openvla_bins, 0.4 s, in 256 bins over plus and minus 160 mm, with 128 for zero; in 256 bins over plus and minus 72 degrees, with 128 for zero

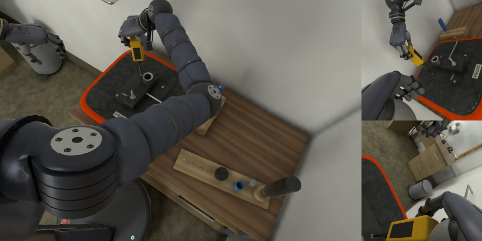R -173 -291 834, -4 17 98, -98 -19 0, 35, tips 6 20 123, 24 68 125, 7 73 124, -10 43 56, -22 42 51. L -439 -210 736, 4 39 92, -93 35 -11, 61, tips 15 -9 125, 21 -85 126, 4 -85 125, -12 -86 122, -27 -88 109. Base. Camera 902, 6 -43 -90

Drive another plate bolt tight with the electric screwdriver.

129 124 119 129 121 115 56 130 124 130 128 129 128 128 131 129 128 128 128 128 128 128 128 128 128 128 128 128 162 128 128 128 128 128 128 128 128 128 128 128 128 128 128 128 128 128 128
